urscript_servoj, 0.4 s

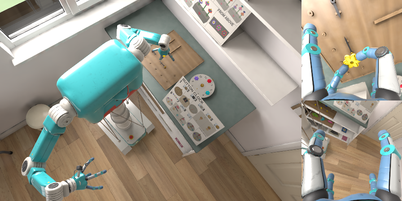R joints 14 64 19 117 -65 93 -113, 355 -338 1234, 18 73 -66, 91 -38 -18, 126, tips 0 -73 123, 72 0 123, 0 72 123, -72 0 123. L joints -57 16 42 140 -137 98 82, -4 510 955, -4 10 -99, -31 95 10, 26, tips 0 20 111, 86 0 117, 0 -19 111, -84 0 117. Torso joints 593. Base. Camera 521 -137 2346, -22 22 -95, 68 73 1
servoj([0.2394, 1.1208, 0.3387, 2.0341, -1.1411, 1.6294, -1.9754]) # right
rq_move(0) # right
set_thumb([0.000, -0.073, 0.123]) # right
set_index([0.072, 0.000, 0.123]) # right
set_middle([0.000, 0.072, 0.123]) # right
set_ring([-0.072, 0.000, 0.123]) # right
servoj([-0.9892, 0.2727, 0.7383, 2.4508, -2.3916, 1.7183, 1.4294]) # left
rq_move(203) # left
set_thumb([0.000, 0.020, 0.111]) # left
set_index([0.086, 0.000, 0.117]) # left
set_middle([0.000, -0.019, 0.111]) # left
set_ring([-0.084, 0.000, 0.117]) # left
set_torso([0.593])
set_base([0.000, 0.000, 0.0000])

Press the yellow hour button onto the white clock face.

servoj([0.2409, 1.1219, 0.3386, 2.0332, -1.1401, 1.6301, -1.9747]) # right
servoj([-0.8804, 0.5867, 0.8374, 2.3813, -2.2405, 1.8187, 1.5144]) # left
rq_move(233) # left
set_thumb([0.000, 0.017, 0.109]) # left
set_middle([0.000, -0.015, 0.110]) # left
set_ring([-0.083, 0.000, 0.118]) # left
set_base([0.000, 0.000, 0.0001])
